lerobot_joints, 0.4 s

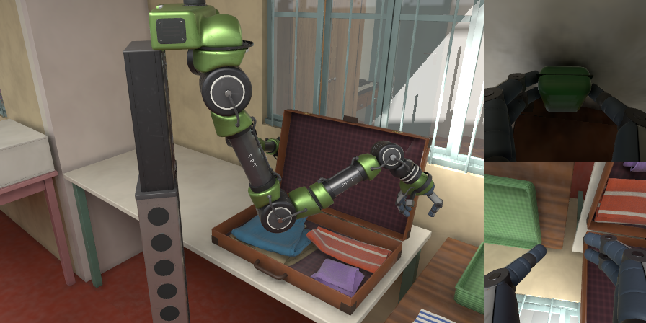R joints 0 14 106 -15 -70 -135, 657 -216 1072, 34 21 -92, -76 63 -14, 49, tips 0 -33 146, 12 32 146, -12 32 147. L joints 47 22 49 52 -84 110, 452 442 813, -13 -49 -86, 93 -37 7, 57, tips 0 36 145, 12 -38 146, -12 -37 146. Torso joints 739. Base. Camera -19 -1190 1699, 13 91 -39, 99 -15 -2
{"right_j1.pos": -0.2, "right_j2.pos": 14.5, "right_j3.pos": 106.0, "right_j4.pos": -15.1, "right_j5.pos": -70.3, "right_j6.pos": -135.0, "right_grip.pos": 39, "right_thumb_x.pos": 0.0, "right_thumb_y.pos": -33.5, "right_thumb_z.pos": 145.6, "right_index_x.pos": 11.5, "right_index_y.pos": 32.3, "right_index_z.pos": 146.4, "right_middle_x.pos": -11.5, "right_middle_y.pos": 32.3, "right_middle_z.pos": 146.7, "left_j1.pos": 46.8, "left_j2.pos": 22.0, "left_j3.pos": 49.3, "left_j4.pos": 51.7, "left_j5.pos": -84.5, "left_j6.pos": 109.6, "left_grip.pos": 45, "left_thumb_x.pos": 0.0, "left_thumb_y.pos": 36.2, "left_thumb_z.pos": 144.7, "left_index_x.pos": 11.5, "left_index_y.pos": -38.5, "left_index_z.pos": 146.2, "left_middle_x.pos": -11.5, "left_middle_y.pos": -37.4, "left_middle_z.pos": 146.3, "t1.pos": 738.8, "forward.pos": 0.0, "left.pos": 0.0, "turn_left.pos": 0.0}

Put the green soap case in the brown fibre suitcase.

{"right_j1.pos": -0.1, "right_j2.pos": 14.5, "right_j3.pos": 106.0, "right_j4.pos": -15.1, "right_j5.pos": -70.2, "right_j6.pos": -135.0, "right_grip.pos": 39, "right_thumb_x.pos": 0.0, "right_thumb_y.pos": -33.1, "right_thumb_z.pos": 145.7, "right_index_x.pos": 11.5, "right_index_y.pos": 31.8, "right_index_z.pos": 146.5, "right_middle_x.pos": -11.5, "right_middle_y.pos": 31.9, "right_middle_z.pos": 146.8, "left_j1.pos": 50.8, "left_j2.pos": 23.1, "left_j3.pos": 48.2, "left_j4.pos": 50.5, "left_j5.pos": -87.5, "left_j6.pos": 107.3, "left_grip.pos": 33, "left_thumb_x.pos": 0.0, "left_thumb_y.pos": 21.4, "left_thumb_z.pos": 141.8, "left_index_x.pos": 11.5, "left_index_y.pos": -24.7, "left_index_z.pos": 144.3, "left_middle_x.pos": -11.5, "left_middle_y.pos": -24.7, "left_middle_z.pos": 144.3, "t1.pos": 738.9, "forward.pos": -0.1, "left.pos": 0.1, "turn_left.pos": 0.0}
